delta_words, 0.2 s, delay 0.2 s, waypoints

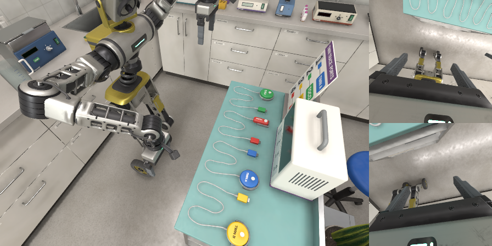R -110 649 327, 0 100 0, -41 0 -91, 110. L 78 379 747, 0 100 0, -41 0 -91, 110. Base. Camera 731, -2 79 61, 100 2 0

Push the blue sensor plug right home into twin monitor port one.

R left 2 tipaway 0 L left 1 tipaway 0 B456505371
